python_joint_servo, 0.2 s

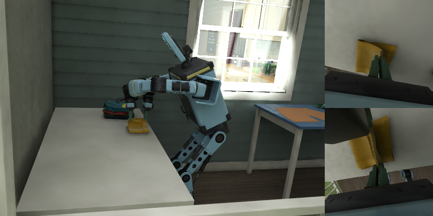R joints 103 5 -85 103 71 -93 97, 406 70 885, 10 7 -99, -2 -100 -7, 4. L joints 124 16 -110 87 102 -79 -114, 510 73 885, -8 8 -99, -2 -100 -8, 4. Torso joints 409. Base. Camera 837 2078 1514, -26 -93 -26, -97 24 8
right.servo_j([1.795, 0.090, -1.491, 1.790, 1.241, -1.616, 1.694])
right.gripper.move(0.004)
left.servo_j([2.170, 0.286, -1.916, 1.513, 1.777, -1.381, -1.989])
left.gripper.move(0.004)
torso.move(0.409)
base.move(0.000, 0.000, 0.000)

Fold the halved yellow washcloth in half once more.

right.servo_j([1.761, 0.157, -1.478, 1.853, 1.201, -1.549, 1.691])
right.gripper.move(0.002)
left.servo_j([2.168, 0.215, -1.939, 1.461, 1.770, -1.434, -1.968])
left.gripper.move(0.000)
